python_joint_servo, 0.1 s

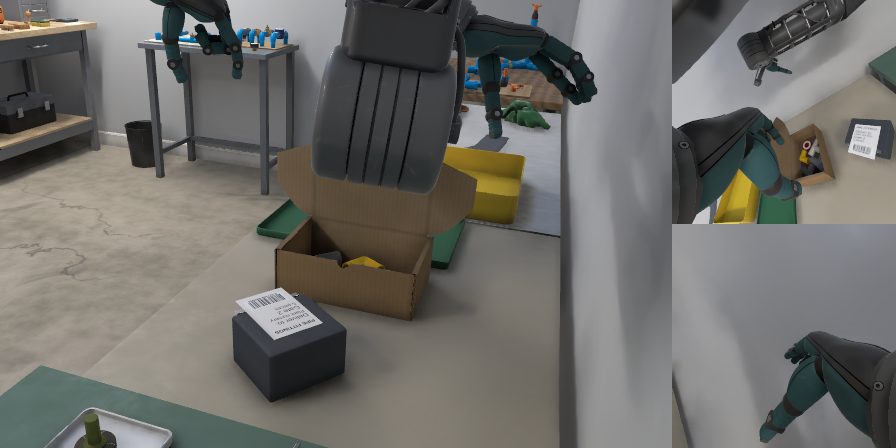R joints -17 23 -65 134 -71 -99 47, 264 -116 1163, 30 -47 -83, 93 -4 36, 96, tips 15 -12 123, 21 106 124, 4 106 125, -13 107 122. L joints -53 50 -98 130 -102 -92 79, -119 111 1179, 15 12 -98, -94 32 -10, 41, tips 15 -8 124, 15 -86 125, 7 -44 74, -10 -40 66. Torso joints 648. Base. Camera -205 -759 1330, 28 87 -40, 96 -29 4
right.servo_j([-0.296, 0.393, -1.131, 2.347, -1.240, -1.724, 0.821])
right.gripper.move(0.096)
right.move_thumb(0.015, -0.012, 0.123)
right.move_index(0.021, 0.106, 0.124)
right.move_middle(0.004, 0.106, 0.125)
right.move_ring(-0.013, 0.107, 0.122)
left.servo_j([-0.920, 0.864, -1.709, 2.266, -1.783, -1.597, 1.387])
left.gripper.move(0.041)
left.move_thumb(0.015, -0.008, 0.124)
left.move_index(0.015, -0.086, 0.125)
left.move_middle(0.007, -0.044, 0.074)
left.move_ring(-0.010, -0.040, 0.066)
torso.move(0.648)
base.move(0.000, 0.000, 0.000)

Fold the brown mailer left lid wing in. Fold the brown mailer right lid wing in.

right.servo_j([-0.296, 0.394, -1.130, 2.347, -1.241, -1.725, 0.820])
left.servo_j([-0.919, 0.862, -1.709, 2.266, -1.783, -1.597, 1.386])
left.gripper.move(0.042)
base.move(0.004, 0.005, -0.115)
